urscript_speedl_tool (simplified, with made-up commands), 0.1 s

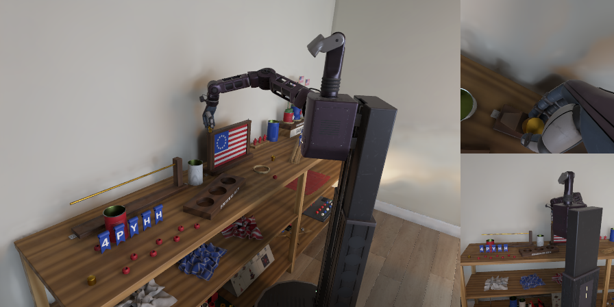R -93 434 1461, 24 91 -35, -53 42 74, 21, tips 13 23 104, 18 56 106, 3 57 106, -11 50 102, -23 51 92. Base. Camera 701, 1 37 93, 100 -3 0

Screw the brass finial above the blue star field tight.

speedl(in_tool([-0.003, 0.003, -0.001, 0.00, 0.92, 1.91]), a=5)
rq_move(236)
set_thumb([-0.006, -0.038, 0.021])
set_index([0.002, 0.023, 0.011])
set_middle([0.006, 0.022, 0.008])
set_ring([0.000, 0.000, 0.000])
set_little([0.000, 0.000, 0.000])
set_base([0.000, 0.000, 0.00])
